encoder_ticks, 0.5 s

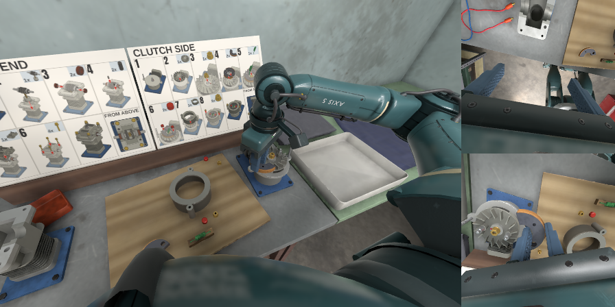R joints 77 57 -72 124 -92 100 37, 371 -215 964, 0 0 -100, -49 87 0, 24. L joints 126 78 -90 123 -63 114 -129, 299 330 1127, 0 0 -100, 0 -100 0, 110. Torso joints 379. Base. Camera 105 -30 1310, 66 -27 -70, -37 -93 0
2929,2695,1232,3462,1007,3185,2464,24,3486,2940,1020,3453,1335,3350,583,110,379,0,0,2048

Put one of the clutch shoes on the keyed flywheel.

2908,2788,1245,3372,995,3161,1927,1,3486,2940,1020,3453,1335,3351,582,110,379,0,0,2048
